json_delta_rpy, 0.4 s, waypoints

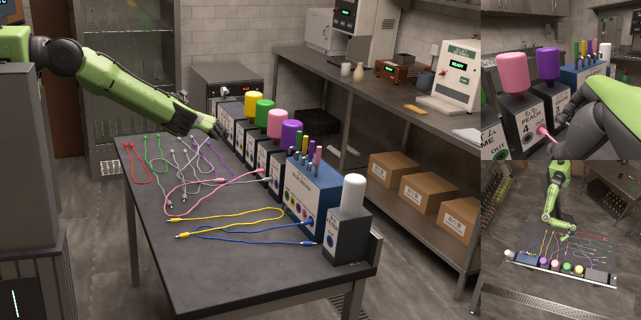R 316 -635 204, 24 -61 -75, -79 -57 22, 17, tips 15 24 124, 15 70 125, 6 43 74, -10 40 66. Base. Camera -1224 -328 845, 88 -22 -42, -23 -97 4

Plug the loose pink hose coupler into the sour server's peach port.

{"arm": {"position": {"x": -0.7, "y": 0.6, "z": -79.7}, "rotation": {"roll": 0.1, "pitch": -0.1, "yaw": 0.0}, "thumb": {"thumb_x": -0.1, "thumb_y": -0.2, "thumb_z": -0.3}, "index": {"index_x": -0.5, "index_y": -0.1, "index_z": 0.0}, "middle": {"middle_x": -0.1, "middle_y": 0.2, "middle_z": -0.5}, "ring": {"ring_x": 0.0, "ring_y": -0.1, "ring_z": -0.3}}, "base": {"forward": 0.1, "left": 0.0, "turn_left": 0.0}}
